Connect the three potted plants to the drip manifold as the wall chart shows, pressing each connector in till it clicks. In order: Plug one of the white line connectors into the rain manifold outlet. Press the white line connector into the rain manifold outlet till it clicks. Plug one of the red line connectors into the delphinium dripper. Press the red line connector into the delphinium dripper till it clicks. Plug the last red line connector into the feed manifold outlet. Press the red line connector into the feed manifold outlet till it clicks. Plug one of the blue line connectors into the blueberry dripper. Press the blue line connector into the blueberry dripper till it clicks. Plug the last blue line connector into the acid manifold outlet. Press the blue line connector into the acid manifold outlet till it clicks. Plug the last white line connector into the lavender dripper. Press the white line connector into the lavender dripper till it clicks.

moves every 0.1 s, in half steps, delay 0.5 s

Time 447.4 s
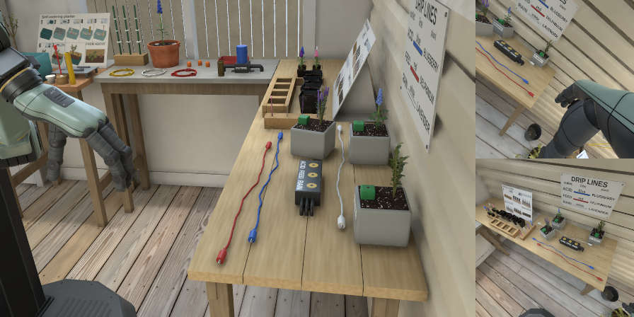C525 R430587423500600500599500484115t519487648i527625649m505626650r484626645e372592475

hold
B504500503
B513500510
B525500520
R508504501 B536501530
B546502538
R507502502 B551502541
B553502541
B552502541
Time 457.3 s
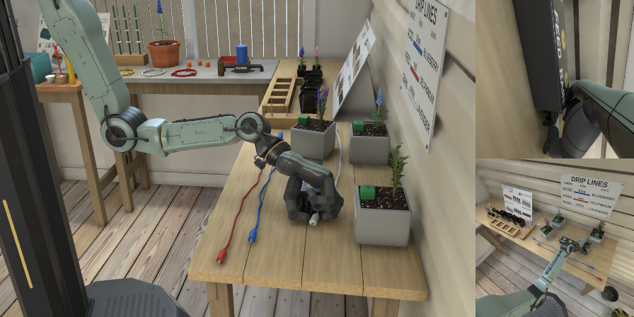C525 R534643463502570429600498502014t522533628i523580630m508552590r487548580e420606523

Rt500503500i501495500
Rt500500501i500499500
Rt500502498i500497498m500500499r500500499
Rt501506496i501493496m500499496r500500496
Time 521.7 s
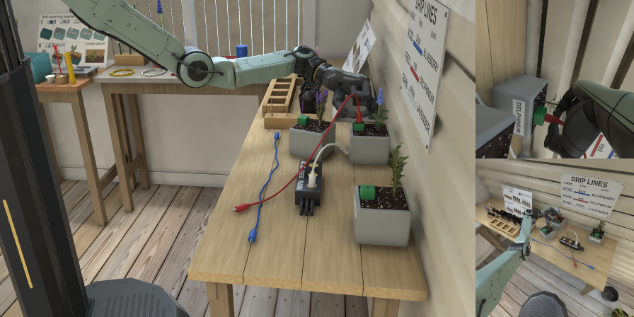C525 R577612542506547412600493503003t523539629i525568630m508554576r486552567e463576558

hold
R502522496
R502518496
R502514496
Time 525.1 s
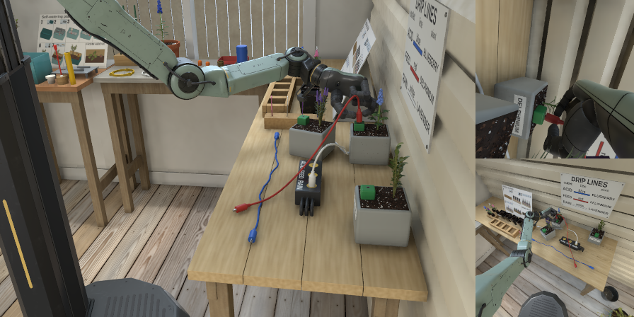C525 R577612542518547414598494517008t523536628i524572630m508554576r486552568e457583555

R500502500i500499500
Rt500501500i500498499
Ri500498499
R499504498i500497499
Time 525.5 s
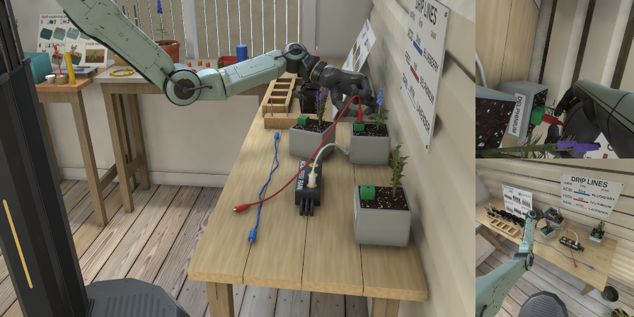C525 R579611543526550418595500530010t523536628i523576631m508554576r486552568e455586552

R498506497t499500500i500498500m500499514r500497512
Rt500499500i501495500
Ri501495500
Ri501495500
Rt500501500i500500499
Rt501507498i501496498m500500498r500500498
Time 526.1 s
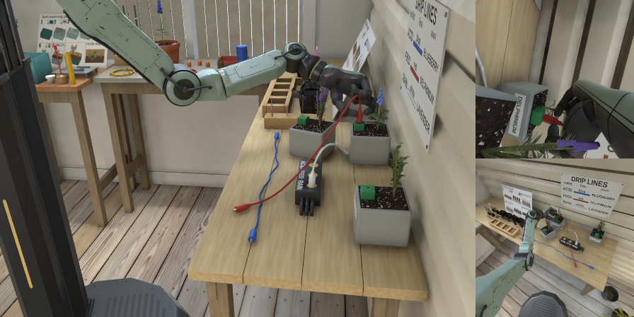C525 R578611543526550418595500530009t522536629i524575631m508554576r486552568e454587551

Rt501515494i502488493m500500496r500500496
Rt502522489i504481488
Rt502517492i503484491m500500496r500500496
Ri503485491m500500496r500500497
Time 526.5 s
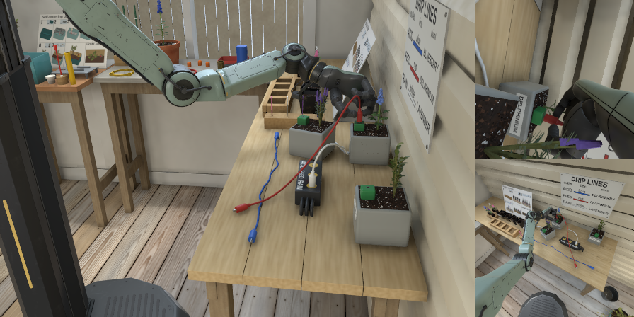C525 R578612543526550418595500530006t522536629i525569631m508552589r486549580e454587551

Rt502517491i503483490m500500496r500500497
Rt502520489i503481487m500500496r500501497
Ri503481487m500500496r500501497
Rr500501497
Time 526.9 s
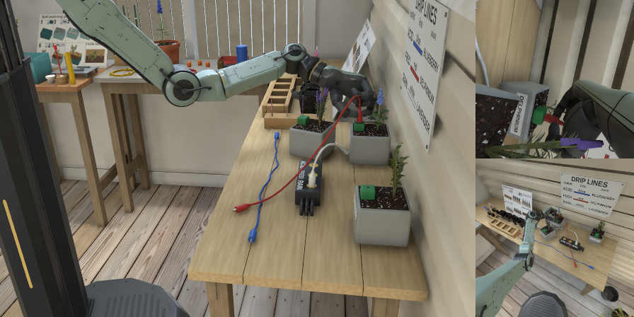C525 R578612543526550418595500530002t522540628i525568629m508553586r486549576e454587551

R500504500500500503500t502519490m500500497r500501497
R500508500
R500512500498498501500m500501498r500501498
R500514500498496501500
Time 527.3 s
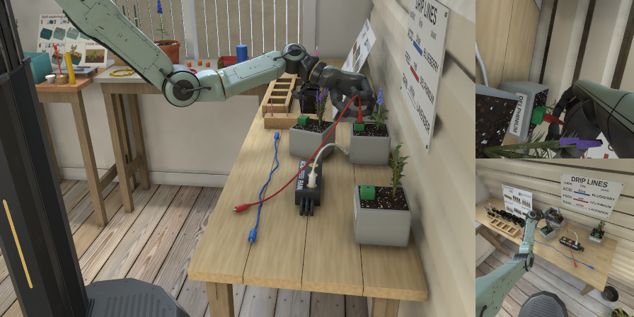C525 R578612542526550418595499530001t523540628i526568630m508553581r486549573e454587551

R500516500500494503500
R500518500500494503500
R500520500500500503500
R502520499500508503500
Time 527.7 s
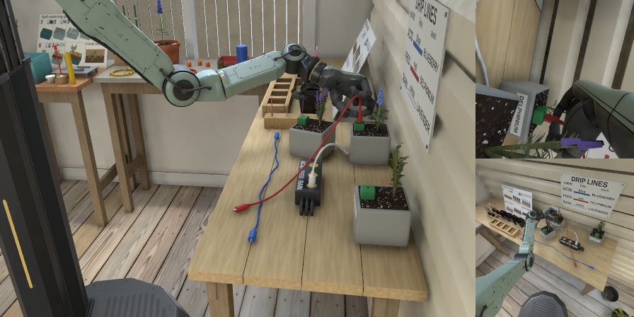C525 R578612543526550418595500530001t522540627i525568629m508553577r486550569e454587551

R502520499500512503500
R500520497498510504500
R500522497498500504500
R501524494499492506500
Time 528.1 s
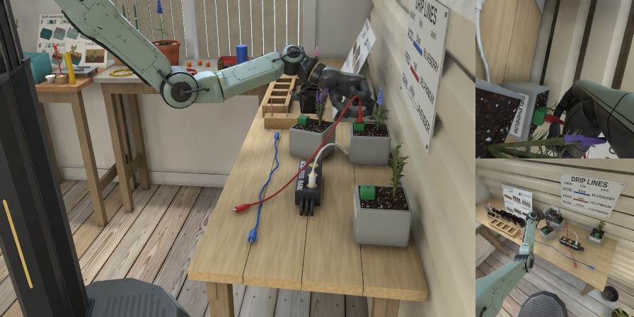C525 R578612543529550419594499534001t522541627i525568629m508554576r486551568e453588550

R499524496499494506500
R500522497
hold
hold
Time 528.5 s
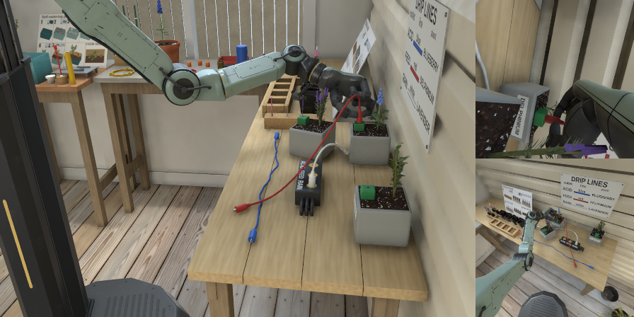C525 R578613543525550417596499529002t521540627i525568630m508554576r486551568e455586552

R500516497t503516492i503485491m500500499r500501499
R500508497t503513494i503487493
R500504497t502510495i502489494
R500502497t501509496i500490494
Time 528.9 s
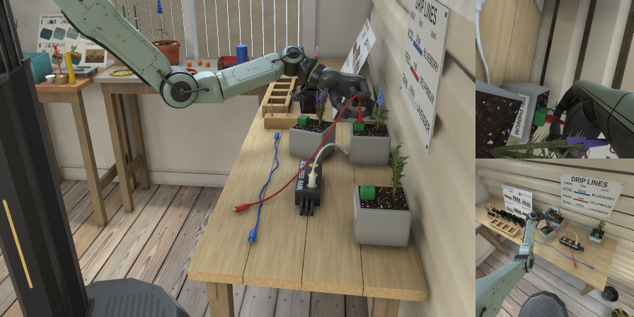C525 R578613543529550419594499533001t521540627i525568629m508554576r486551568e453588550

R500502497t501508496i500491494
Rt501508496i501492495
R500500497t501507497i501493496
hold
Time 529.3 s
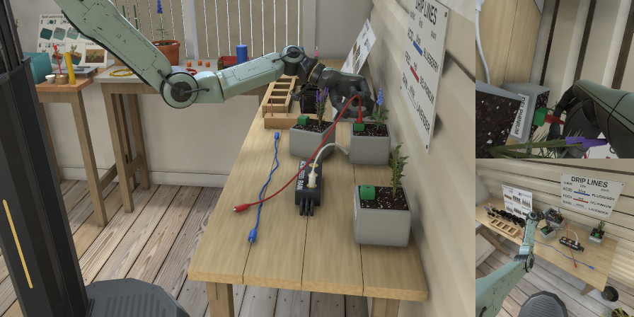C525 R578613543529551419594499533002t522540627i526568630m508554576r486552567e453588550

Rt501505498i501495498
Rt500502499i500498499
Rt500500499i500501500
Rt500499500
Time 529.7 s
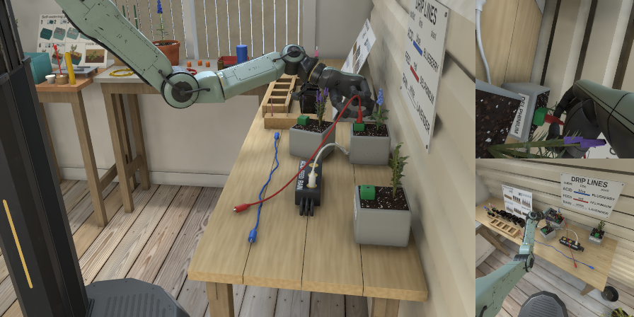C525 R578613543528550418594500533003t522539628i525568630m508554575r486552567e453588550

Ri500501500
Rt500499500i500502500
Rt500497500i499504500
Rt500496499i499505500
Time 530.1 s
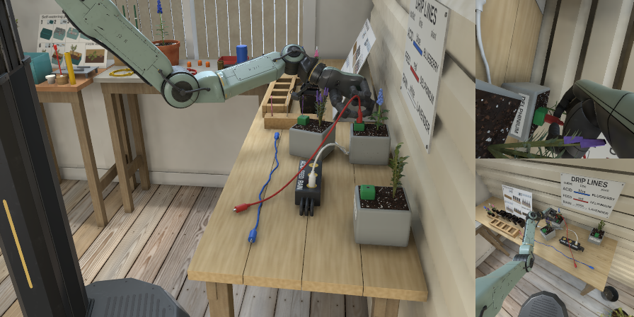C525 R578613543528550418594501533004t522539628i525569630m508554575r486552567e453588551

R502500499i499506501
hold
Ri499505501
Ri499504501
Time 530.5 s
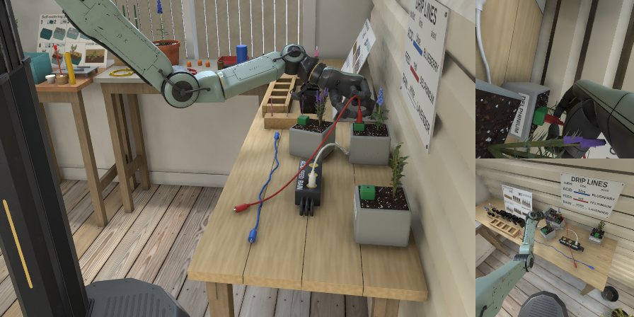C525 R578613543528550418595501532005t522537628i525569629m508554575r486552567e453588551

hold
Ri499504502
hold
R503500500
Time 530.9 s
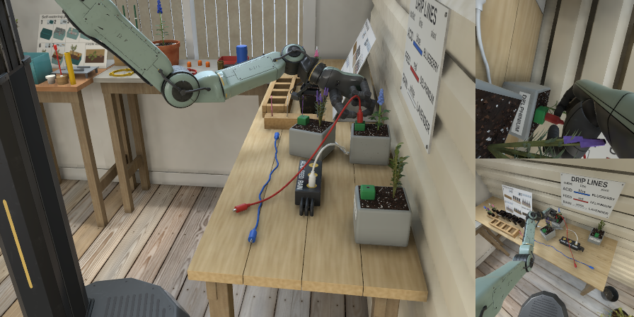C525 R578613543528550418595501532010t522534627i524572629m508554575r486552567e453588551

R503498508502502499500
R506494518502506499500t499500500i499503502
R511482532502512499500t500501500
R512464541503518498500t500498501i500504500m500499506r500498505
R514432532505522496500t500498501m500498509r500498506
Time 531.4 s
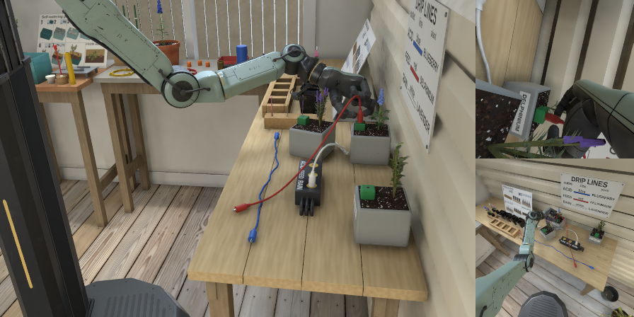C525 R578613543528550418595501532011t522534627i524573629m508554575r486552567e453588551

R510406510505524496500m500498509r500499506
R503390488505524496500t500500501m500500507r500499507
R492388466503524498500m500501505r500499506
R470408445504524499500r500498505
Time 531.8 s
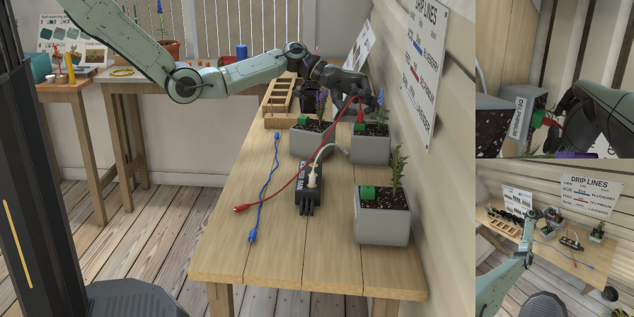C525 R579611546524551417596500528012t522534627i523576631m508554575r486552567e457584554

R446440433506526498500m500500502
R426488425503526498500m500500501
R416524425503526498500r500500501
R413548432504528499500
